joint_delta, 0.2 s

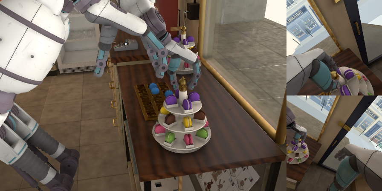R joints 56 80 23 114 87 -107 20, 502 -548 1303, -1 0 -100, 100 1 -1, 119, tips 21 -14 152, 30 130 154, 6 130 155. L joints 165 -9 -128 96 100 -55 104, 682 -241 1106, 0 -1 -100, -99 -15 0, 31, tips 21 -32 154, 34 -83 154, 9 -84 154. Torso joints 427. Base. Camera 532 -1166 1563, 0 88 -47, 100 -2 -4

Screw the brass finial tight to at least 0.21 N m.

R499498501500499499499500t500500500i500500500m500500500 L424472566406534254679499t500500500i500501500m500500500 B500500500
